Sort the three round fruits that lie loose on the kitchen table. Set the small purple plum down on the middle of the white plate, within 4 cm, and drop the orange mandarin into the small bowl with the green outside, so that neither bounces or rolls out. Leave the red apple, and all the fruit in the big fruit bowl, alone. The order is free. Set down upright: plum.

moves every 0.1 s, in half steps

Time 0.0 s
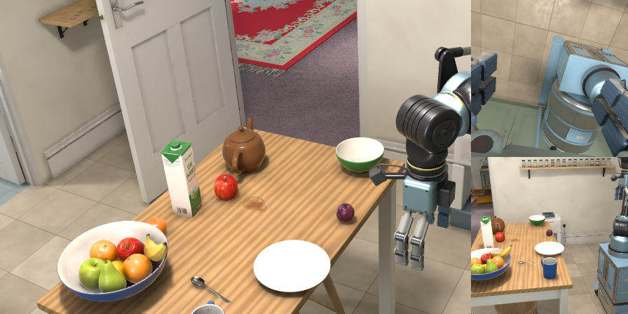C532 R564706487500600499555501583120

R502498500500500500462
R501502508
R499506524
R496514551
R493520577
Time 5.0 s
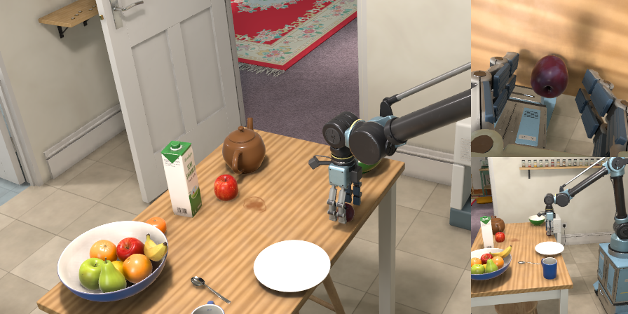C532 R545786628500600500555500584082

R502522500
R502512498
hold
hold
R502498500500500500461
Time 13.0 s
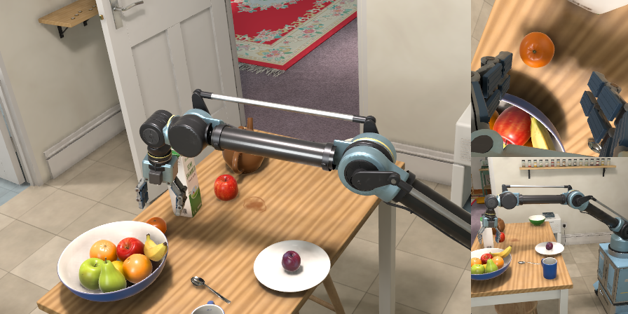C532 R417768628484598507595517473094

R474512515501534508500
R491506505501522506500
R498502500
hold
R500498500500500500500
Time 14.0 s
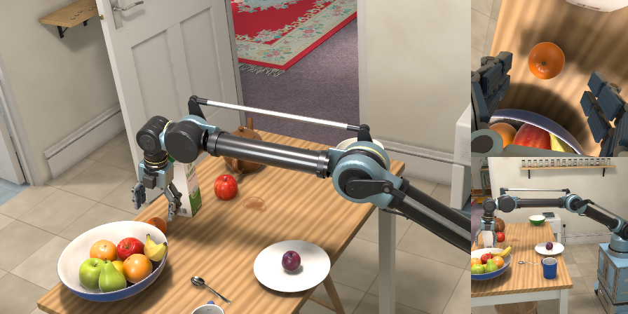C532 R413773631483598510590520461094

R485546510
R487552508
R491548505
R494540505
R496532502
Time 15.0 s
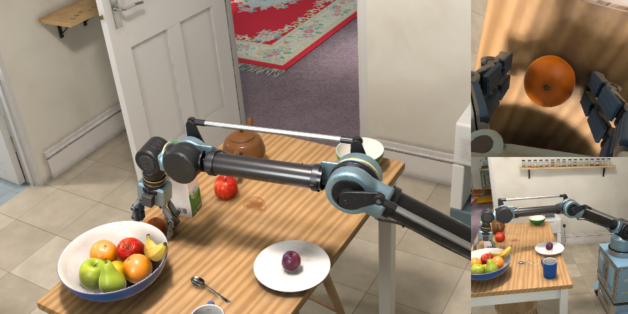C532 R409789633483598510590520461094

R502496500500500500460
hold
hold
hold
R502498498
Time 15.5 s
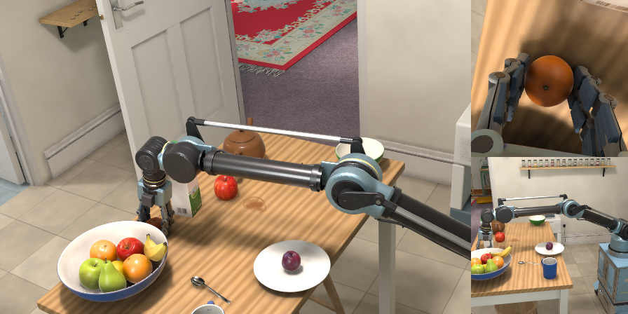C532 R410789633483598509590520461057

hold
hold
hold
R506480495
R513458492
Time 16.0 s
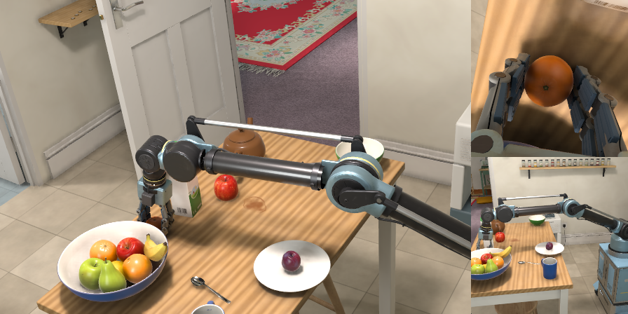C532 R410786632483598510590520461057

R526428485
R540414475
R557414466
R566428460
R578444459
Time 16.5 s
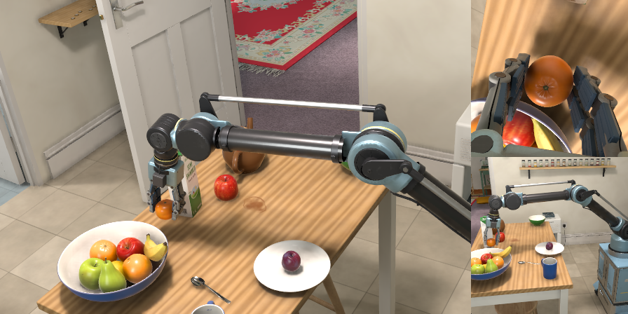C532 R421769626482598510590520461057

R588458458
R599468465
R606478472498500496500
R611486488497500494500
R613490502497500494500
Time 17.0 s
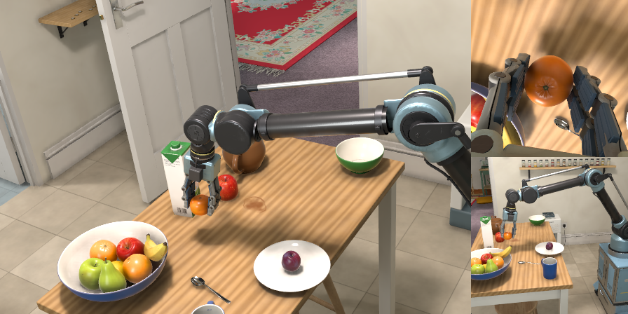C532 R450762618484598509590519461057

R611494520497500494500
R607496536497500494500
R602496551497500494500
R597496562
R594498566497502494500
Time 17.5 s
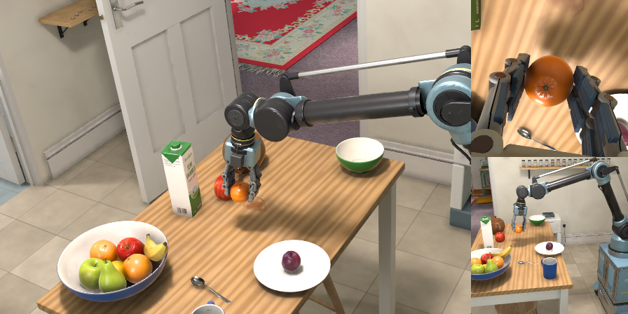C532 R477762630487599507591515461057

R594496566
R594496566497500494500
R594496566499500494500
R594498566499500494500
R596498564
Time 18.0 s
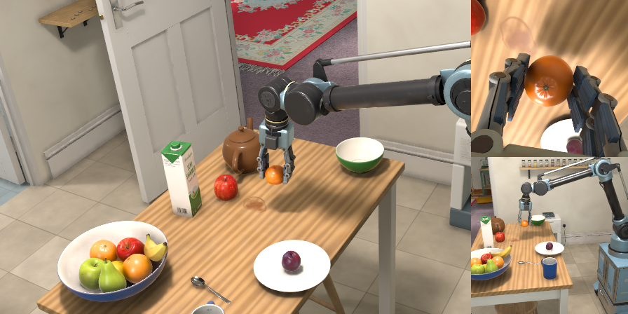C532 R502762647490599505591511461057

R594498566498500496500
R594496566497500494500
R594498566499500494500
R594498566499502494500
R594496566499502494500
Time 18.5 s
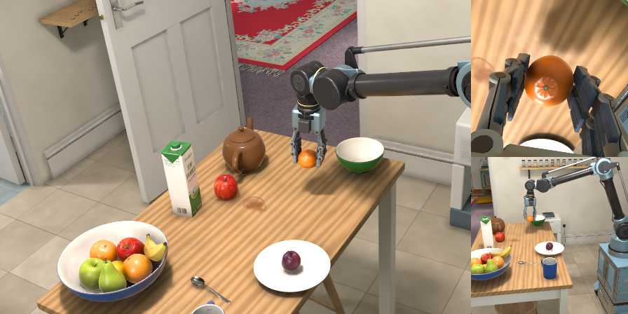C532 R526762665494600503591507460057

R594496566499500494500
R594496566
R594498566498500496500
R596500566497500494500
R594502566
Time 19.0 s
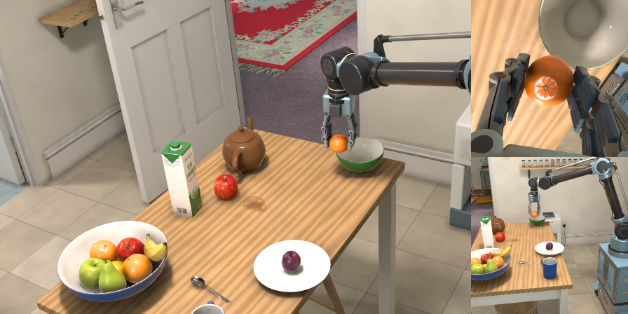C532 R551762682497600501592503461057

R587508561499500494500
R576514554
R553520538500502496500
R530522521
R513516509
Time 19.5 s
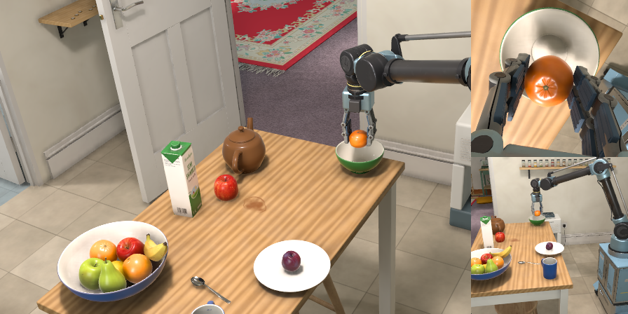C532 R565767692500600500592500460057

hold
hold
R500510504
R501526508
R503542506
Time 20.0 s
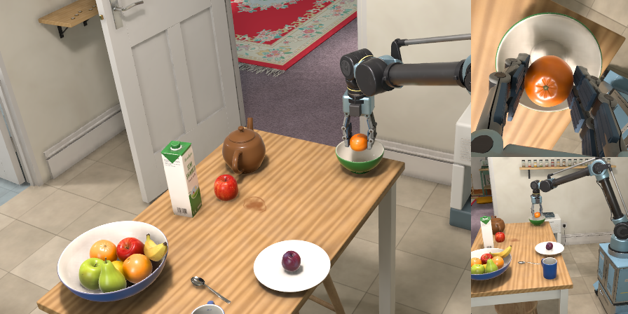C532 R565771693500600500592500460057

R502548502
R502546502
R502538500
R502530498
R500524500
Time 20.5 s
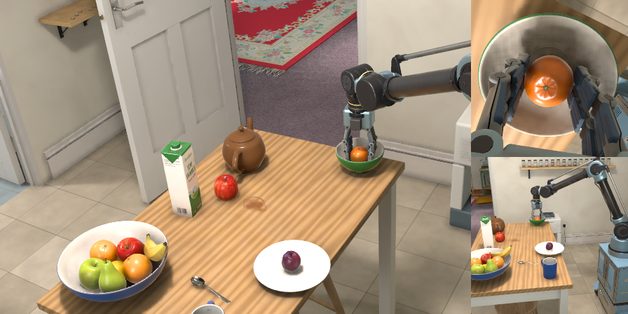C532 R566783693500600500592500460057

R502514500
R502508500
hold
hold
hold
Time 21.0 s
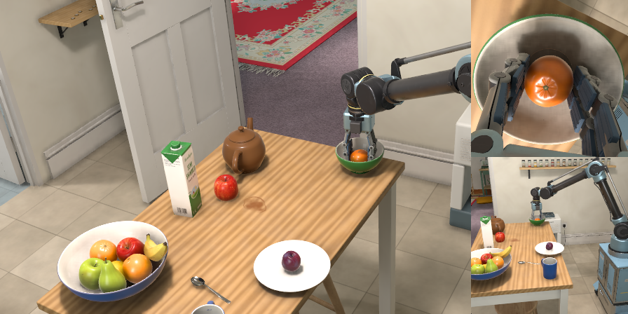C532 R566785694500600500592500460057

R502498498500500500513
hold
R502496500
hold
hold
hold
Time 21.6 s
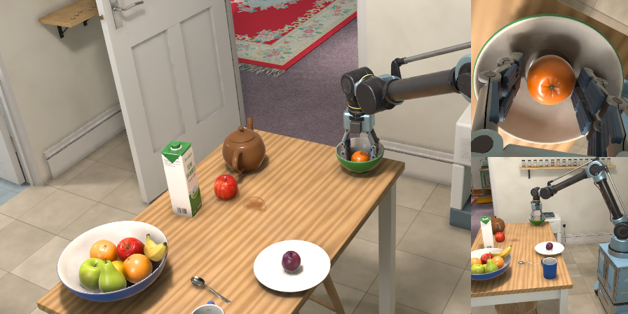C532 R566785693500600500592500460070

R502482500
R502462498
R502434498
R500414500500500500540
R502400500500500500540
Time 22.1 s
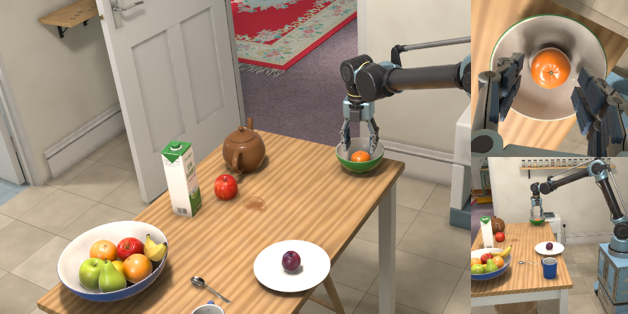C532 R566773694500600500592500460074

R502398498500500500540
R502408498500500500527
R502422498
R502444500
R504464500
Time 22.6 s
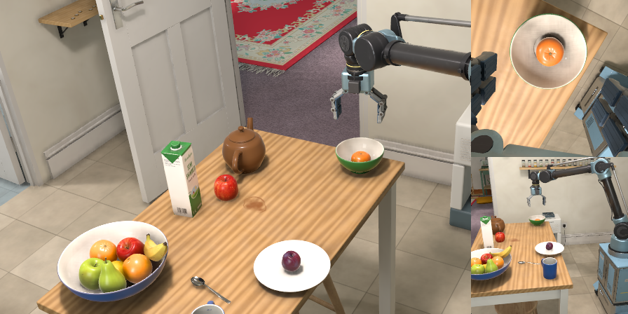C532 R565751693500600500592500460120

R502484500
hold
hold
hold
hold
